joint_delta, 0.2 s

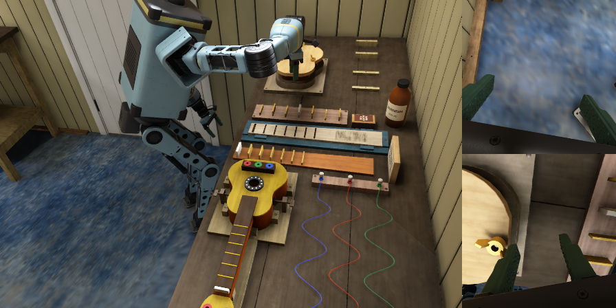R joints 139 62 -112 110 -79 86 62, 465 -330 998, 0 0 -100, -27 -96 0, 51. L joints 25 3 26 26 -112 35 49, 260 272 361, 38 -36 -85, -70 -72 -1, 110. Torso joints 423. Base. Camera -224 -1560 1825, 22 72 -66, 92 -37 -10

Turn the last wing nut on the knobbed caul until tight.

R505487492529505490537501 L511504507472511496476500 T501 B500500500
